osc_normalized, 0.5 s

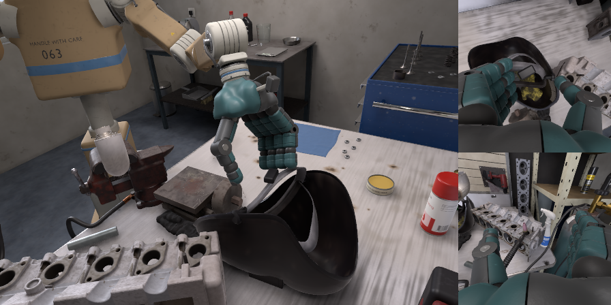R 628 -262 354, 87 48 -14, 49 -87 7, 156, tips 0 -96 181, 43 93 184, 14 93 184, -14 93 184, -43 93 184. L 756 513 318, 48 8 -87, 44 -89 15, 86, tips 0 58 180, 43 -55 183, 14 -55 183, -14 -55 183, -43 -55 183. Camera 1256 401 673, -84 10 -53, 17 98 -9

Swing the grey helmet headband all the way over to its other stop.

[0.000, 0.010, 0.001, 0.000, 0.000, 0.001, -1.00, 0.000, 0.000, 0.000, 0.000, 0.000, 0.000, 0.000, 0.000, 0.000, 0.000, 0.000, 0.000, 0.000, 0.000, 0.000, 0.164, 0.088, -0.135, 0.000, 0.000, 0.001, -0.11, 0.000, 0.000, 0.000, 0.000, 0.000, 0.000, 0.000, 0.000, 0.000, 0.000, 0.000, 0.000, 0.000, 0.000, 0.000]
